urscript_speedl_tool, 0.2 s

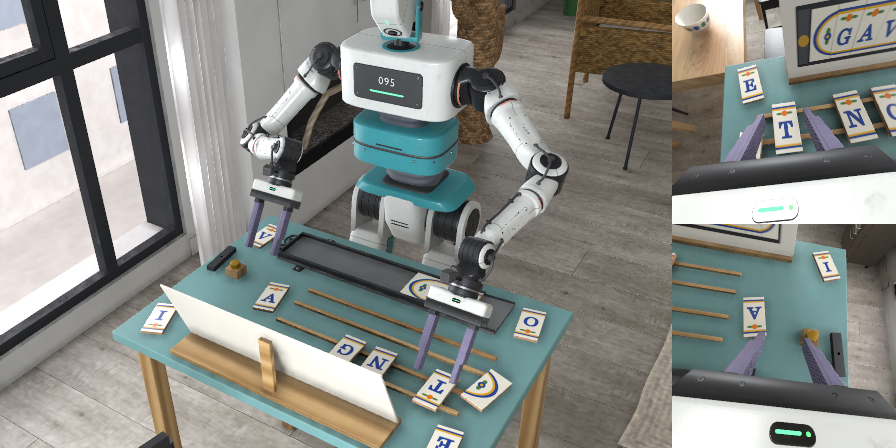R -232 1082 1653, -30 83 -48, -84 0 54, 70. L 168 1101 1192, -35 78 -51, -83 0 56, 70. Base. Camera 1168, -2 52 85, 100 4 0

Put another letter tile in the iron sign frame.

speedl(in_tool([0.000, 0.000, 0.000, 0.00, 0.00, 0.00]), a=5) # right
rq_move(115) # right
speedl(in_tool([0.001, 0.000, 0.002, 0.01, 0.02, -0.01]), a=5) # left
rq_move(115) # left
set_base([0.000, 0.000, 0.00])
